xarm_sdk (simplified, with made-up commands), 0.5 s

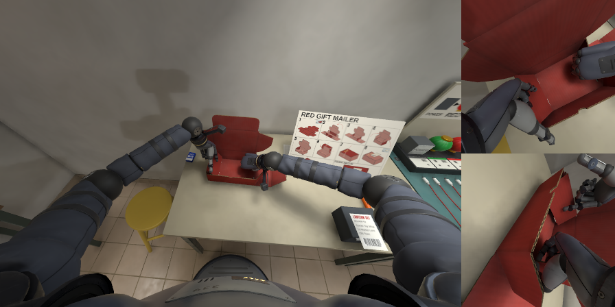R 576 -100 790, 43 -22 -88, 28 96 -10, 0, tips 21 34 108, 20 47 105, 6 46 63, -10 44 57, -22 42 51. L 540 78 870, -51 -17 -85, -86 12 49, 71, tips 15 12 123, 17 -105 124, 6 -44 74, -10 -40 65, -21 -39 59. Base. Head 0 50. Camera 125 1 1442, 64 0 -77, 0 -100 0
right.set_servo_cartesian([575.6, -99.7, 790.4, -173.5, 27.9, 166.8])
right.set_gripper_position(0)
right.move_thumb(21.1, 33.5, 107.7)
right.move_index(20.0, 47.2, 105.2)
right.move_middle(6.4, 45.9, 63.1)
right.move_ring(-10.3, 44.5, 56.7)
right.move_little(-22.0, 42.2, 50.6)
left.set_servo_cartesian([540.3, 77.9, 869.8, 149.8, -11.9, -90.8])
left.set_gripper_position(633)
left.move_thumb(14.8, 12.3, 123.0)
left.move_index(17.2, -104.6, 124.3)
left.move_middle(6.1, -43.8, 73.9)
left.move_ring(-9.5, -40.0, 65.5)
left.move_little(-21.4, -39.4, 59.1)
base.move(0.0, 0.0, 0.0)
head.move(0.1, 50.1)

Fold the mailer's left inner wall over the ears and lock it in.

right.set_servo_cartesian([575.4, -100.8, 782.0, -174.5, 27.9, 166.4])
right.move_thumb(23.1, 58.6, 91.7)
right.move_index(23.0, 34.5, 96.0)
right.move_middle(6.5, 44.5, 62.4)
right.move_ring(-10.0, 42.8, 56.0)
right.move_little(-21.4, 41.8, 50.8)
left.set_servo_cartesian([539.3, 85.7, 856.4, 149.5, -7.0, -92.7])
left.set_gripper_position(640)
left.move_thumb(14.9, 12.3, 123.0)
left.move_index(12.9, -107.2, 123.2)
left.move_middle(6.1, -43.8, 73.1)
left.move_ring(-9.5, -40.0, 65.1)
left.move_little(-21.1, -39.4, 58.6)
head.move(0.2, 50.0)
